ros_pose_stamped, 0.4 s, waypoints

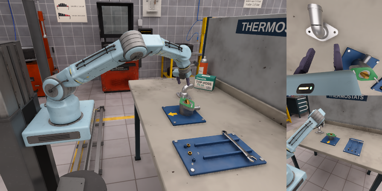R 752 72 115, 35 14 -93, 56 -83 8, 54. Base. Camera 312 -816 440, 17 90 -39, 98 -19 0
pose: {position: {x: 0.7519, y: 0.0723, z: 0.1146}, orientation: {x: -0.936, y: -0.295, z: -0.191, w: 0.016}}
gripper: {position: 0.0539}
base: {forward: 0.0000, left: 0.0000, turn_left: 0.000}

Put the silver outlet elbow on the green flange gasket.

pose: {position: {x: 0.7789, y: 0.1138, z: 0.1023}, orientation: {x: -0.953, y: -0.183, z: -0.237, w: 0.046}}
